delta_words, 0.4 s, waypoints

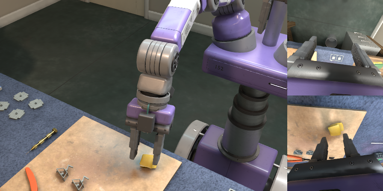R 6 542 458, -11 94 -32, 96 2 -29, 42. L 316 321 621, 0 100 0, 85 0 -53, 94. Camera 1493, 0 63 78, 100 0 0

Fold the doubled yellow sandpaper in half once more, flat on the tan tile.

R right 6 down 14 away 2 tipaway 2 tipleft 7 open 4 L right 0
